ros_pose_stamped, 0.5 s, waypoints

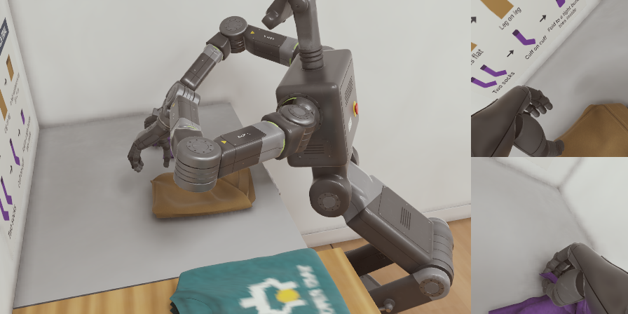R 582 -52 813, 2 0 -100, 96 -28 2, 4, tips 16 42 121, 21 60 124, 4 61 124, -13 59 122, -27 61 110. L 443 259 932, 0 0 -100, -96 -27 0, 56, tips 15 -11 124, 21 -83 125, 4 -83 125, -13 -83 122, -28 -85 109. Base. Camera -231 1507 1746, 28 -82 -50, -95 -30 -5
right_pose: {position: {x: 0.5821, y: -0.0518, z: 0.8130}, orientation: {x: 0.799, y: 0.601, z: 0.008, w: 0.005}}
right_gripper: {position: 0.0041}
right_thumb: {thumb_x: 0.0159, thumb_y: 0.0416, thumb_z: 0.1214}
right_index: {index_x: 0.0209, index_y: 0.0603, index_z: 0.1240}
right_middle: {middle_x: 0.0037, middle_y: 0.0610, middle_z: 0.1240}
right_ring: {ring_x: -0.0128, ring_y: 0.0591, ring_z: 0.1217}
right_little: {little_x: -0.0275, little_y: 0.0611, little_z: 0.1096}
left_pose: {position: {x: 0.4425, y: 0.2591, z: 0.9321}, orientation: {x: 0.796, y: -0.605, z: 0.001, w: 0.002}}
left_gripper: {position: 0.0561}
left_thumb: {thumb_x: 0.0146, thumb_y: -0.0115, thumb_z: 0.1245}
left_index: {index_x: 0.0211, index_y: -0.0825, index_z: 0.1252}
left_middle: {middle_x: 0.0040, middle_y: -0.0826, middle_z: 0.1248}
left_ring: {ring_x: -0.0128, ring_y: -0.0832, ring_z: 0.1217}
left_little: {little_x: -0.0276, little_y: -0.0852, little_z: 0.1094}
base: {forward: 0.0000, left: 0.0000, turn_left: 0.000}

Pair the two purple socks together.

right_pose: {position: {x: 0.5794, y: -0.0520, z: 0.8088}, orientation: {x: 0.799, y: 0.602, z: 0.004, w: 0.003}}
right_gripper: {position: 0.0000}
right_thumb: {thumb_x: 0.0210, thumb_y: 0.0752, thumb_z: 0.1015}
right_index: {index_x: 0.0195, index_y: 0.0382, index_z: 0.1150}
right_middle: {middle_x: 0.0045, middle_y: 0.0487, middle_z: 0.1200}
right_ring: {ring_x: -0.0128, ring_y: 0.0564, ring_z: 0.1217}
right_little: {little_x: -0.0276, little_y: 0.0580, little_z: 0.1096}
left_pose: {position: {x: 0.4425, y: 0.2591, z: 0.9322}, orientation: {x: 0.796, y: -0.605, z: 0.001, w: 0.001}}
left_gripper: {position: 0.0562}
left_thumb: {thumb_x: 0.0146, thumb_y: -0.0113, thumb_z: 0.1245}
left_index: {index_x: 0.0210, index_y: -0.0820, index_z: 0.1252}
left_middle: {middle_x: 0.0040, middle_y: -0.0828, middle_z: 0.1249}
left_ring: {ring_x: -0.0127, ring_y: -0.0829, ring_z: 0.1217}
base: {forward: 0.0002, left: 0.0000, turn_left: 0.000}
